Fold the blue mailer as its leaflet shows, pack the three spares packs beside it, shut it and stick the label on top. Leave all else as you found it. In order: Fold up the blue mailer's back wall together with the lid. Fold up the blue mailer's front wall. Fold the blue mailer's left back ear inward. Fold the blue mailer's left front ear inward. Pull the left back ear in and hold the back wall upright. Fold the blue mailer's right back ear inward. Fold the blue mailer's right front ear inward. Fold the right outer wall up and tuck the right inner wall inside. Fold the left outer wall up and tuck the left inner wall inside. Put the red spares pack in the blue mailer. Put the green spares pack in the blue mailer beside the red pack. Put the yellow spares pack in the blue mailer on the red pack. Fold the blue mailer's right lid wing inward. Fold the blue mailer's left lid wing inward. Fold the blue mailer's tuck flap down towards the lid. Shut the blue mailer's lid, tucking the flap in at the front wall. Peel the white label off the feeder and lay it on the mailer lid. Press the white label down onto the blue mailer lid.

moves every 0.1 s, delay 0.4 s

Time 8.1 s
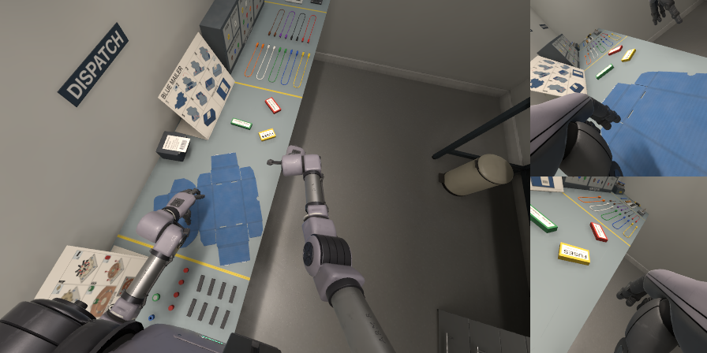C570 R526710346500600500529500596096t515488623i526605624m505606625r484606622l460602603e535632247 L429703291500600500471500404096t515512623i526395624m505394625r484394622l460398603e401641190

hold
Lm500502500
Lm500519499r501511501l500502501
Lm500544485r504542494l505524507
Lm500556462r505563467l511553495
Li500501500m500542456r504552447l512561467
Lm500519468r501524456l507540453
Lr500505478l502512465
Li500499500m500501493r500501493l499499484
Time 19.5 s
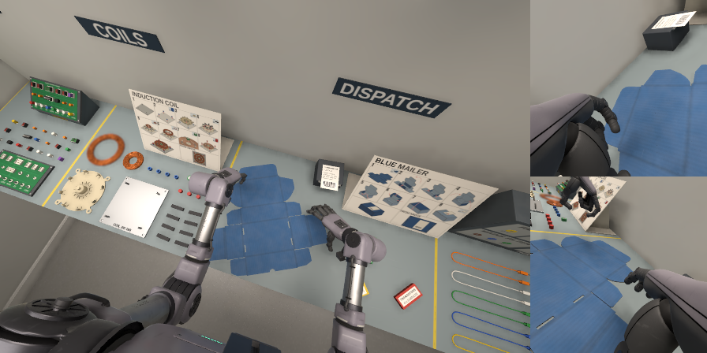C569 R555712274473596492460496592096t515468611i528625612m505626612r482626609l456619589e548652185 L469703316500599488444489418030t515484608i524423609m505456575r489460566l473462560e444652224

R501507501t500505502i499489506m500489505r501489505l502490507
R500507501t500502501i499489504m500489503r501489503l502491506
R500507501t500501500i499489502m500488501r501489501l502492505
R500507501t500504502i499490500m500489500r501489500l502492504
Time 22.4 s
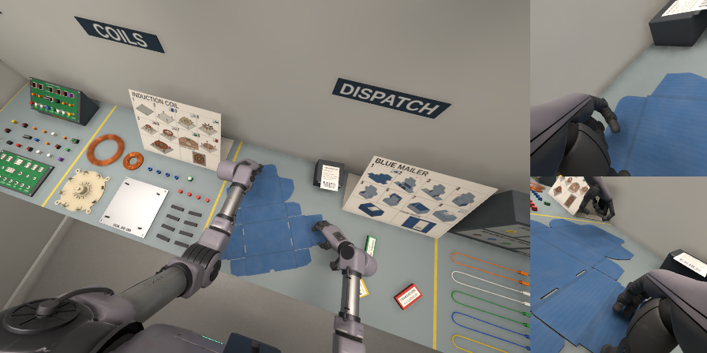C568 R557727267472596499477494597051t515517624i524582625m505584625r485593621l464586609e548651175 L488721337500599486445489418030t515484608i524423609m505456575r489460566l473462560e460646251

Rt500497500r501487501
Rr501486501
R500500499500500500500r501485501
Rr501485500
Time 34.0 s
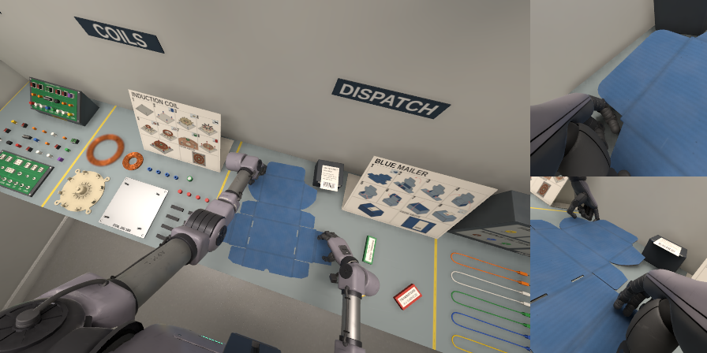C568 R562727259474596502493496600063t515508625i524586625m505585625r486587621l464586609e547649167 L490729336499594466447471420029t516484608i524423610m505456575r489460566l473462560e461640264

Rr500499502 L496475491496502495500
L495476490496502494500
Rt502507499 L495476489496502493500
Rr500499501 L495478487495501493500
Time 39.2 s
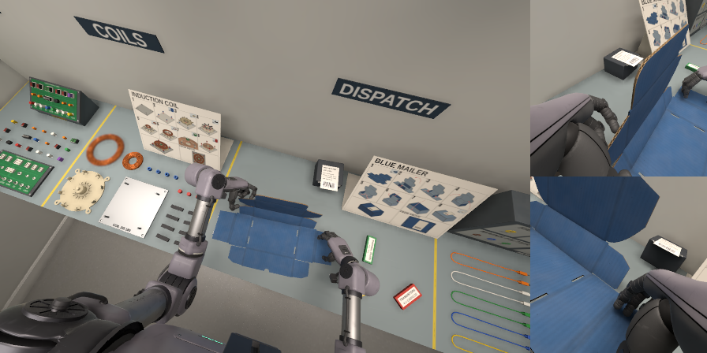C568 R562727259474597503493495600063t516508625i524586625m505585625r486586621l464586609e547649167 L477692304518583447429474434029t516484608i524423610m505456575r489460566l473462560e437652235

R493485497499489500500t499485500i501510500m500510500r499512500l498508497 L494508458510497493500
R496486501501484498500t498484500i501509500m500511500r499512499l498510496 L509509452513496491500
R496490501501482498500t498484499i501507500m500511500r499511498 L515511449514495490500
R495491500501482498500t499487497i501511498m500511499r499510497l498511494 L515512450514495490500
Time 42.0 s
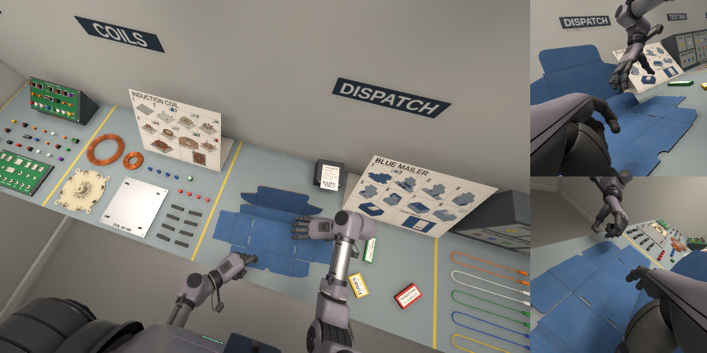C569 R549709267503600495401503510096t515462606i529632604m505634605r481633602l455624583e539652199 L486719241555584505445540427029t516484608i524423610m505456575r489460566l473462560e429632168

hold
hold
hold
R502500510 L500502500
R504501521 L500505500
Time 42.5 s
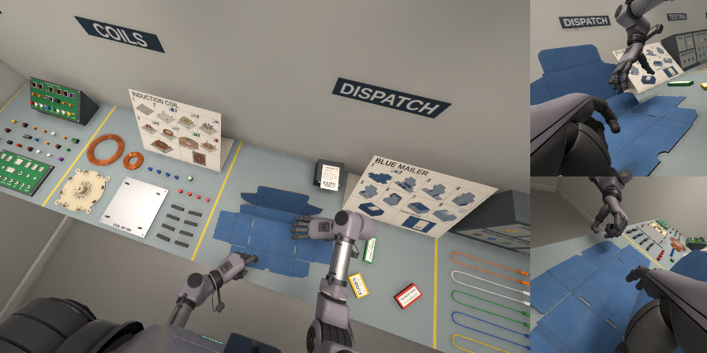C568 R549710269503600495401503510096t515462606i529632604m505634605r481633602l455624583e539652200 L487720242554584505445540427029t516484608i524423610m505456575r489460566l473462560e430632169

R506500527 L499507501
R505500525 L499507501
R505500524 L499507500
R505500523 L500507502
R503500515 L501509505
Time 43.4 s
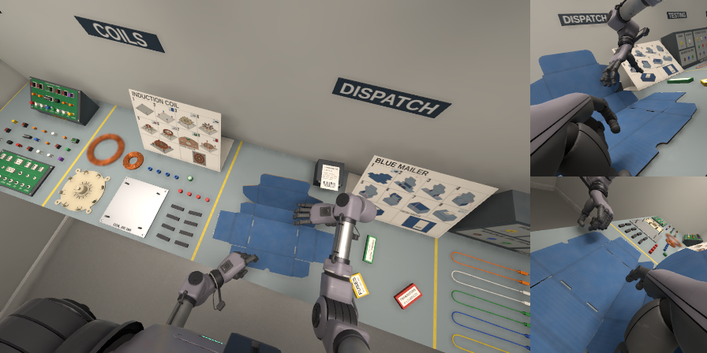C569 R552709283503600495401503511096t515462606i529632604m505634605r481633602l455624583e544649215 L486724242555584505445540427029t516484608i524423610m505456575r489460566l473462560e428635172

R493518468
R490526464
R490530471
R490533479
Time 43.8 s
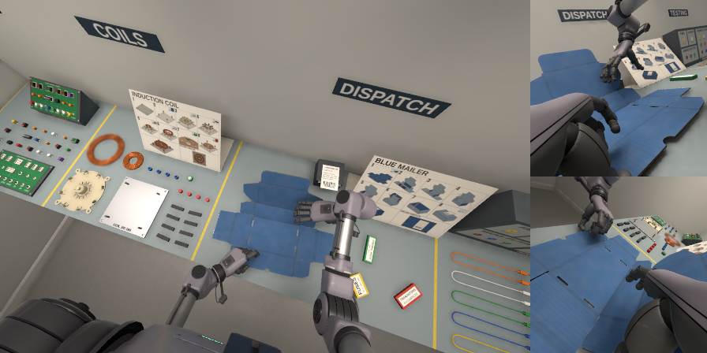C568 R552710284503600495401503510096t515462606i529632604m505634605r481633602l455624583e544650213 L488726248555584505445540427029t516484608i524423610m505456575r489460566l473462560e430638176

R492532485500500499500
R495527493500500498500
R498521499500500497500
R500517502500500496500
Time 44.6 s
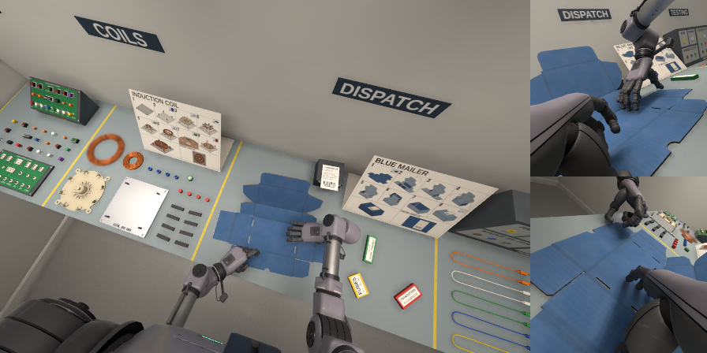C569 R547732266505600495401506511096t515462606i529632604m505636603r481633602l455624583e539651203 L488726247555584505445540427029t516484608i524423610m505456575r489460566l473462560e429637175

Ri500496503m500492509r500498502
Ri499495504m500490510r500497502
Rt499500500m500489511r500497502
R498510499497502493500m500488511 L497499500
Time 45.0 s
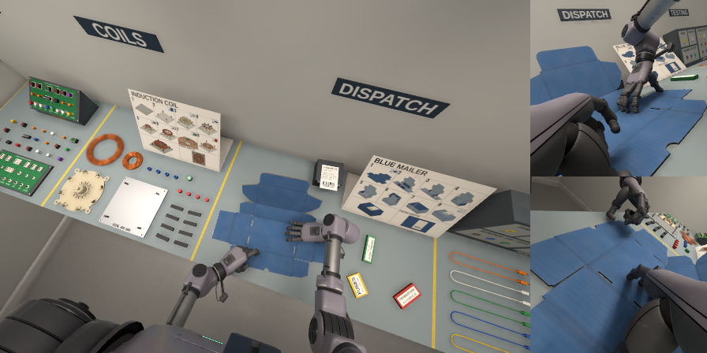C568 R547734268503600497400503508096t516462606i529635602m505638599r481635600l455624583e541652205 L488727248555584505446540426029t516484608i524423610m505456575r489460566l473462560e429638176

Ri499495504m500488511r500498502 L496499500
Rm500487512
Rm500486512
Rm500485512
Rm500484512r500499501
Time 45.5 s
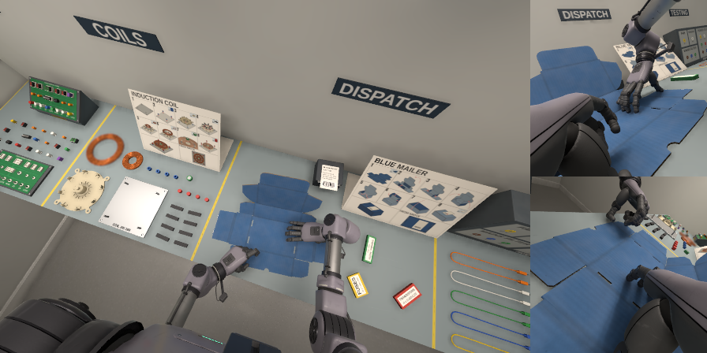C568 R547733268502600497400502508096t516462606i529633604m505638602r481633602l455624583e541652205 L487726248555584505446540426029t516484608i524423610m505456575r489460566l473462560e429638176

R498507499m500483512 L497497498
R499490498498502495500t498501500m500483512 L495485489
R501473500498502498500m500483511r500501499 L495477481
R506462509t500499500i500501499m500492504 L498483485
R509459521499501498500t501499499i500503498m500508494 L500493496
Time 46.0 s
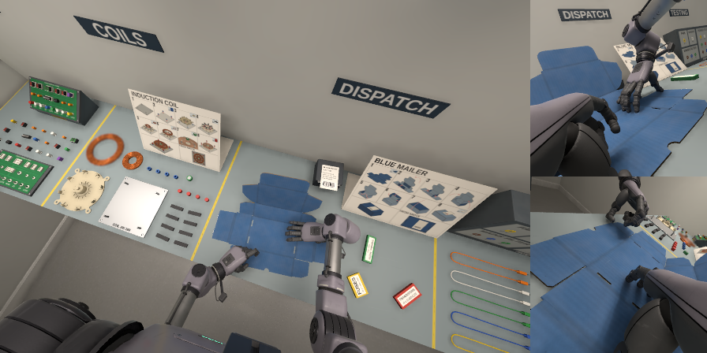C568 R547733268501600497400502508096t516462606i529631605m505637604r481632603l455624583e541652205 L487726247555584505446540426029t516484608i524423610m505456575r489460566l473462560e429638176

R510461529m500511492
R511465526m500511492
R506480514i500501499
R502494505
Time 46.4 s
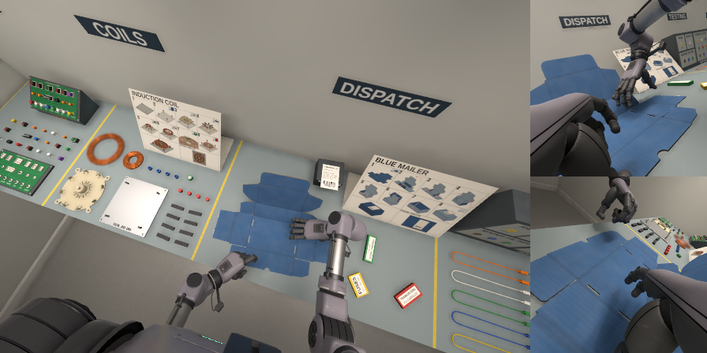C569 R548719271502600496401502511096t515463607i529630606m505622613r481633602l455624583e540651203 L486719241554584505445540427029t516484608i524423610m505456575r489460566l473462560e428632168

hold
hold
hold
hold
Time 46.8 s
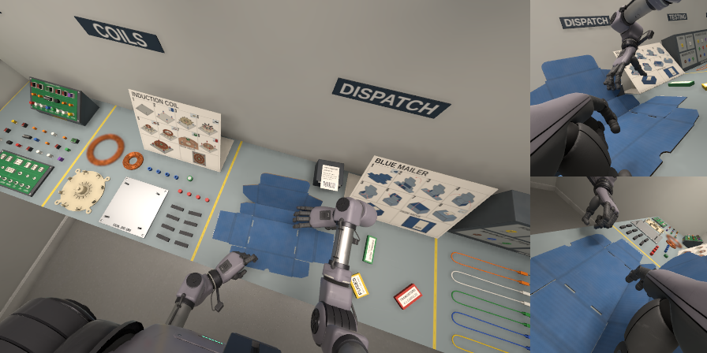C568 R551710279503600495401503510096t515463607i529632604m505633605r481633602l455624583e543651210 L486719242554584505445540426029t516484608i524423610m505456575r489460566l473462560e429632169

L501501499
L503501499
hold
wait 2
R502500511 L500503500
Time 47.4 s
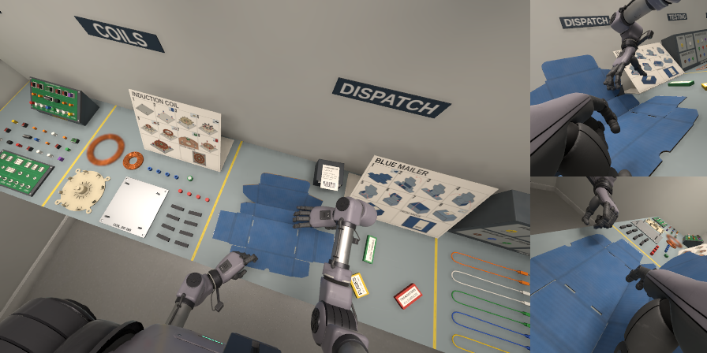C568 R551710279503600495401503510096t515463607i529632604m505633605r481633602l455624583e543651211 L486720242554584505445540426029t516484608i524423610m505456575r489460566l473462560e429632169

R505500522 L500506500
R506500528 L500507502
R506500527 L500507500
R505500526 L499507499
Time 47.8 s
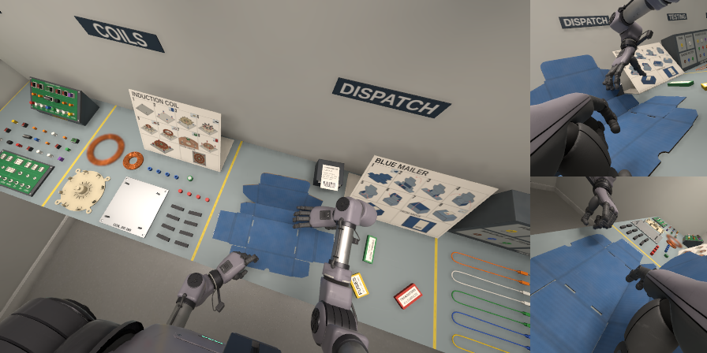C568 R551710280503600495401503510096t515463607i529632604m505633605r481633602l455624583e543651212 L487720242554584505445540426029t516484608i524423610m505456575r489460566l473462560e430633169

R505500524 L500507501
R503500516 L501509506
L503509511
L503507513
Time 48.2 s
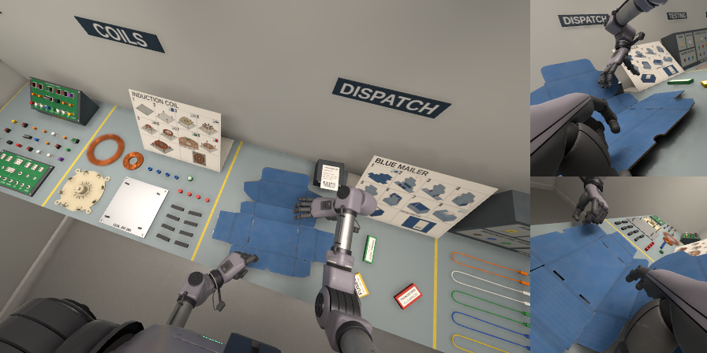C568 R554710291503600495401503510096t515463607i529632604m505633605r481633602l455624583e547647224 L487723242554584505445540426029t516484608i524423610m505456575r489460566l473462560e429634171

R499502496 L503503513
R496508480 L502500509
R492515460
R488521449
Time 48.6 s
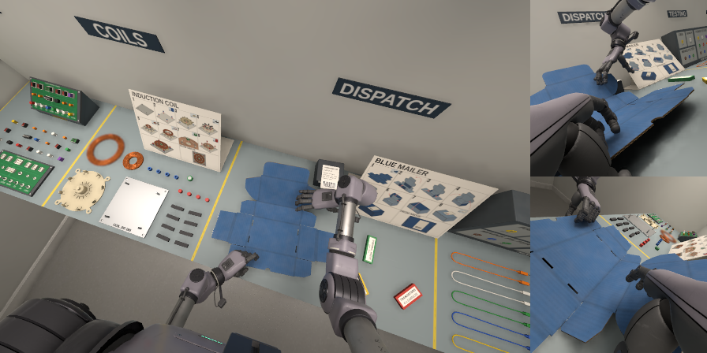C568 R555710296503600495401503510096t515463607i529632604m505633605r481633602l455624583e548646228 L487726245555584505446540427029t516484608i524423610m505456575r489460566l473462560e429637175

R487524452
R487529460 L500500501
R488533467
R491531478499500498500
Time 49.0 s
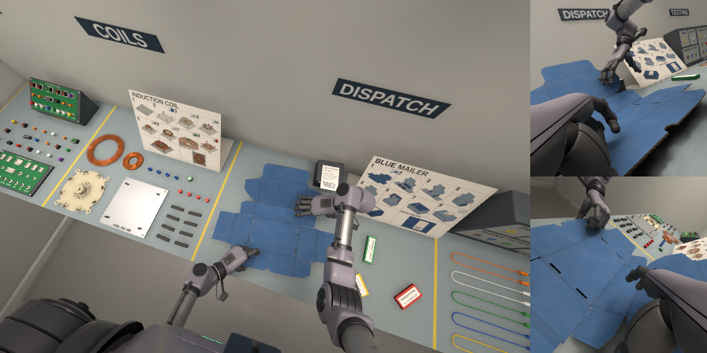C568 R552714285503600495401503510096t515463607i529632604m505633605r481633602l455624583e544650214 L488727248555584505445540427029t516484608i524423610m505456575r489460566l473462560e430638176

R496525492499500497500
R499520501500499496500
R500519502500500496500
R499516500m500497504
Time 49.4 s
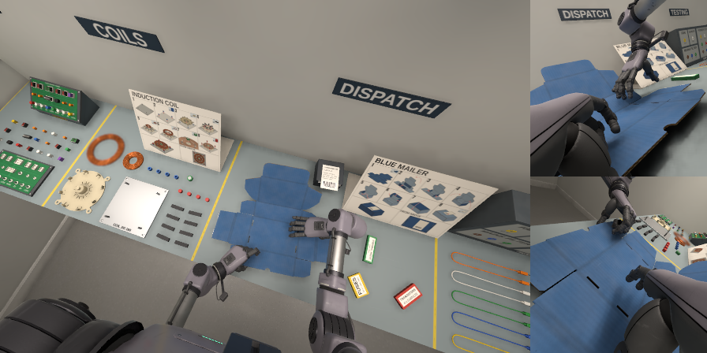C568 R547729268504600495401504510096t515463607i529632604m505633605r481633602l455624583e540652203 L488727248554584505445540426029t516484608i524423610m505456575r489460566l473462560e430638177

R499512499499501495500i500498502m500494507
Ri500497503m500493508 L498499500500500500500
R498510499i500496504m500492509r500498502 Lt501498500
Rm500491510
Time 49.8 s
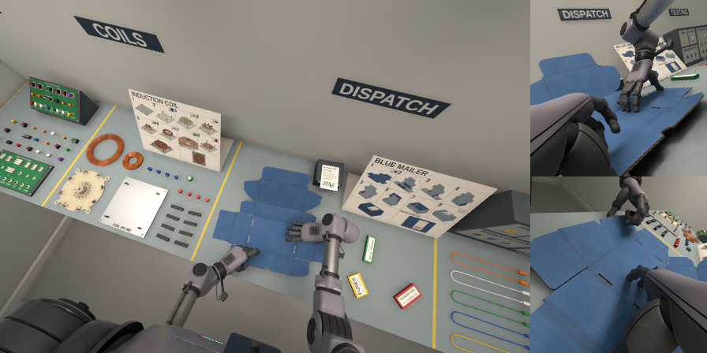C568 R547734268503600496400504509096t515463607i529635602m505638599r481635600l455624583e541652205 L488727248555584505445541427030t515485609i524423610m505456575r489460566l473462560e430638177

Rt499500500i499495504m500490511r500498502 L499497501500501500500t501498499
Rm500490511 L503490503500507501500
Ri499495503m500489511 L506483506499513503500t502497499
Rm500488511 L508481509500516504500
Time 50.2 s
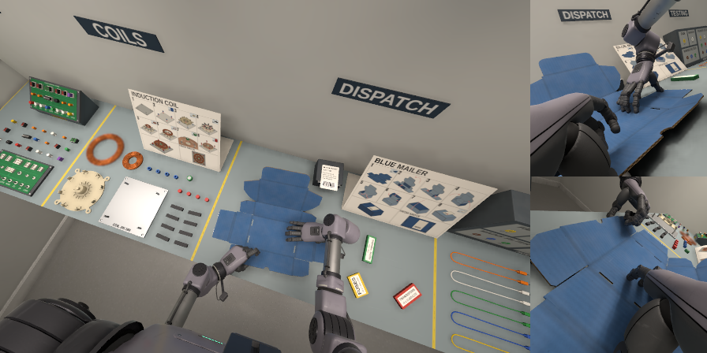C568 R547734268503600497400503509096t516462606i529634603m505638600r481634601l455624583e541652205 L488727248555583506446541427030t515485609i524423610m505456575r489460566l473462560e429638177

Rm500487511 L509483511501517504500t502497499
Rt498500500 L509485514502517504500
Rm500486512 L510488517503516504500t501497498
Rm500485512 L510490520504516503500
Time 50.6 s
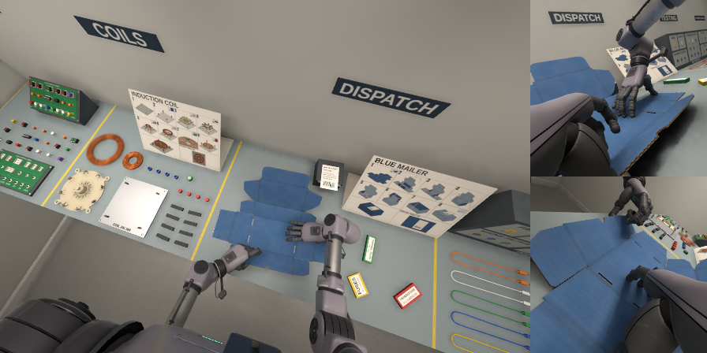C569 R547733267502600497400502509096t516462606i529632604m505637602r481633602l455624583e541651204 L490722248554584498435539435030t515485609i524423610m505456575r489460566l473462560e432639177

L510493522505515502500t499497499
Rm500484512r500500499 L508498526507511501500
R499511499497501492500m500483512r500501499 L507503528508507499500
R499507499498502497500m500482512 L505509527507504498500t497498500
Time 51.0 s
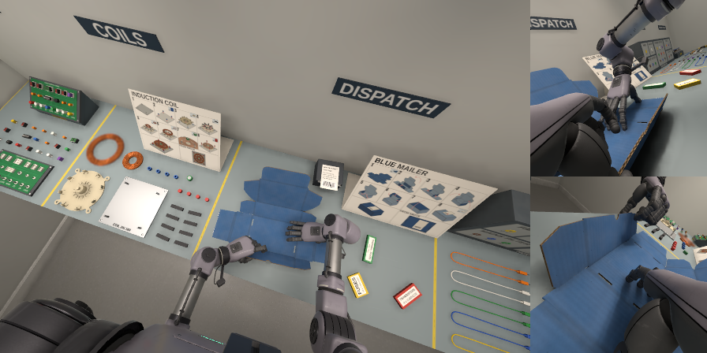C569 R547733267501600497400502509096t516462606i529631605m505637603r481632602l455624583e541651203 L495716254547587488419538456029t518484608i524423610m505456575r489460566l473462560e437643184

R500503499499502502500m500482512 L504512525505503498500t497499500
R501499499500501506500i500501500m500482510 L502510517
R501496499501501510500i500503498m500486506 L501507510t496500500
R501495498502501513500m500491503 L501507505
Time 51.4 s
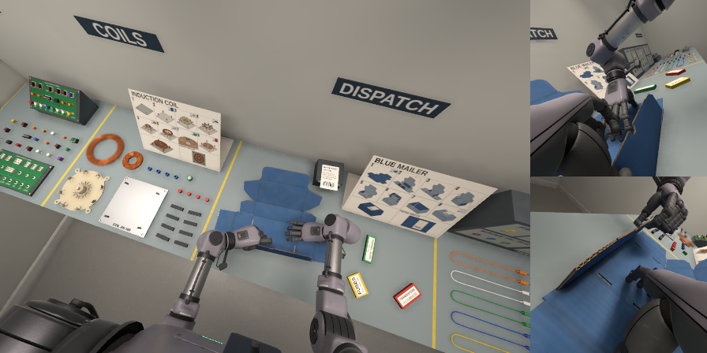C569 R546733267500600497400500509096t516462606i529631605m505636604r481633602l455624583e542652203 L498717263546588491415542469029t518483608i524423610m505456575r489460566l473462560e438648195

R501494499502500514500m500508495 L501507505t495501501
R500497499501500510500m500513493 L501509506
Rm500513492 L502512507t494502501
Rm500508494 L502515507t492503501
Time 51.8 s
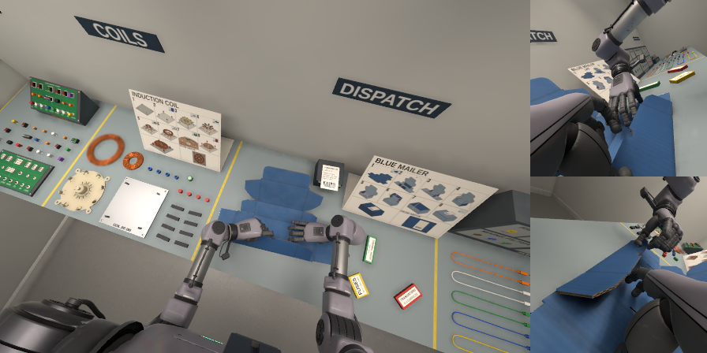C568 R547730268487599500401487510096t514462606i529632605m505618615r481633602l455624583e548652203 L499721270547588493415544471027t518482607i524423610m505456575r489460566l473462560e439650202

L503516507t490504502
R499502499t501501501i500503498 L504516506t489506502
Lt485507502
Ri501504497 Lt483508502
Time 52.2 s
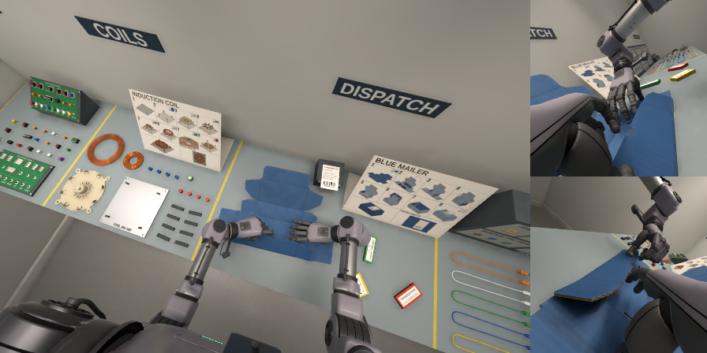C569 R547729267481598501402481511096t514462606i529630606m505630608r481633602l455624583e551651202 L499721270546588492414542471026t521481607i524423610m505456575r489460566l473462560e439650202

Rt501501501i501505496 Lt482509502
Lt481508502
Ri501506496 Lt481508501
Ri501506495 Lt481509501
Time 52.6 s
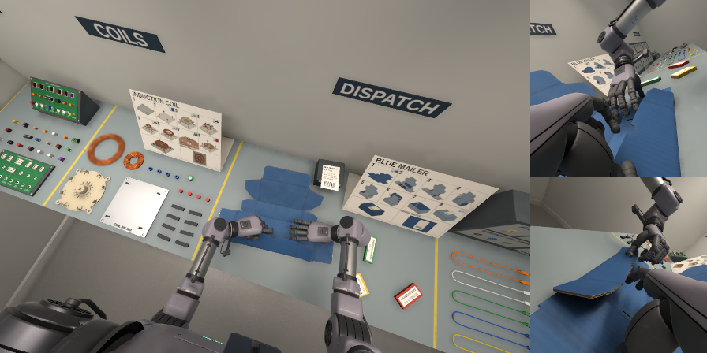C569 R547729267482598501402482512096t515462606i529630606m505633605r481633602l455624583e550652202 L498722271545589491414541470025t523479607i524423610m505456575r489460566l473462560e439650203

Lt483510501
Rt501501501 Lt483510501
Ri501507494 Lt483511500
hold
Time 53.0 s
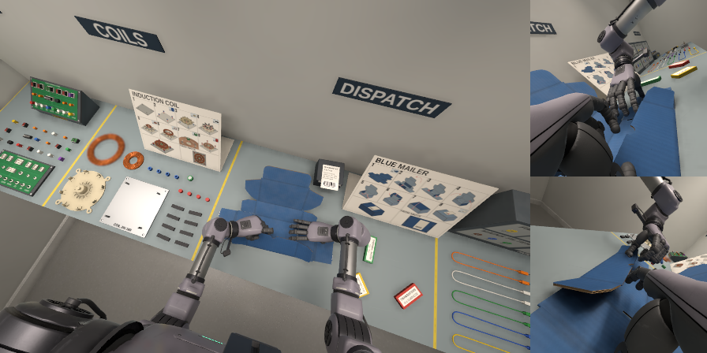C569 R547729267482598501402482512096t515462606i529630606m505633605r481633602l455624583e550652202 L498722271545589491414541470025t522480608i524423610m505456575r489460566l473462560e439650203

Lt482511500
Lt482512500
hold
Ri500501499 Lt482512499
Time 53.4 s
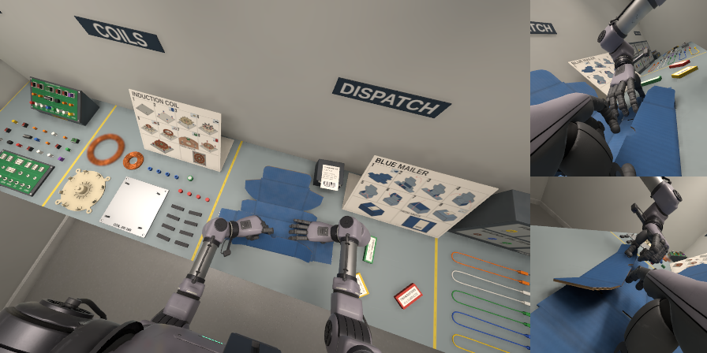C569 R547729268482598501403482513096t515462606i529631605m505633605r481633602l455624583e550652202 L499722271545589491414541470026t521481608i524423610m505456575r489460566l473462560e439650203

Ri500496503 Lt482513498
Ri499495504
Rt503501501
Lt483513497
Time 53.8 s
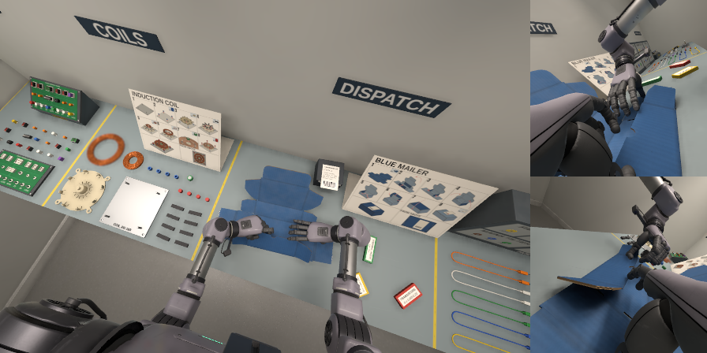C569 R547728267481598501402481511096t514462606i530637600m505633605r481633602l455624583e550651202 L499722271545589492414541470027t520482609i524423610m505456575r489460566l473462560e440650203

hold
hold
Rt503501501 Lt483513496
hold
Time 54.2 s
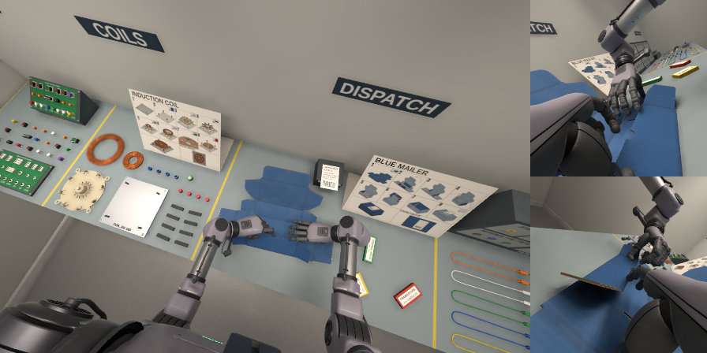C569 R547728267481598501402481510096t514462606i529633604m505633605r481633602l455624583e550651202 L499722271545589492414541470028t519483610i524423610m505456575r489460566l473462560e440650203

hold
Lt484512495
hold
Lt485511495
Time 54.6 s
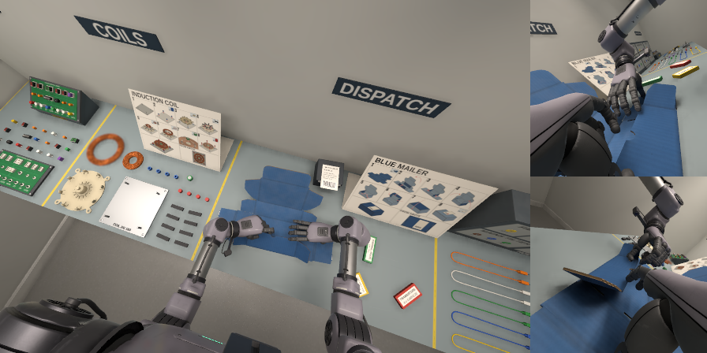C569 R547728267481598501402481510096t515462606i529632604m505633605r481633602l455624583e550651202 L500722271545589492414541470029t518484610i524423610m505456575r489460566l473462560e440650203

Lt485510495
Lt486509494
Rt503501502 Lt486508494
Lt486507495
